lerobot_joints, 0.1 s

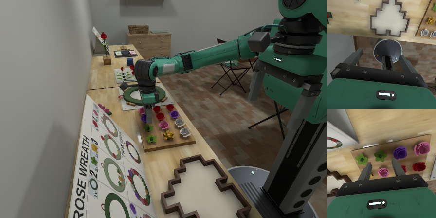R joints 65 32 -63 91 68 -102 51, 633 -175 96, 0 0 -100, 1 -100 0, 60. L joints 106 52 -80 128 -67 102 -100, 409 200 326, 0 0 -100, 0 -100 0, 110. Torso joints 576. Camera 715 477 520, -19 -84 -51, -98 22 1
{"right_j1.pos": 64.7, "right_j2.pos": 32.3, "right_j3.pos": -63.2, "right_j4.pos": 91.1, "right_j5.pos": 68.3, "right_j6.pos": -102.0, "right_j7.pos": 50.9, "right_grip.pos": 55, "left_j1.pos": 106.4, "left_j2.pos": 51.6, "left_j3.pos": -79.6, "left_j4.pos": 128.0, "left_j5.pos": -67.4, "left_j6.pos": 101.5, "left_j7.pos": -100.4, "left_grip.pos": 100, "t1.pos": 576.2}

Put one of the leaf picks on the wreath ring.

{"right_j1.pos": 62.5, "right_j2.pos": 32.0, "right_j3.pos": -64.2, "right_j4.pos": 90.0, "right_j5.pos": 66.3, "right_j6.pos": -99.3, "right_j7.pos": 49.1, "right_grip.pos": 55, "left_j1.pos": 106.4, "left_j2.pos": 51.6, "left_j3.pos": -79.6, "left_j4.pos": 128.0, "left_j5.pos": -67.4, "left_j6.pos": 101.5, "left_j7.pos": -100.4, "left_grip.pos": 100, "t1.pos": 576.2}
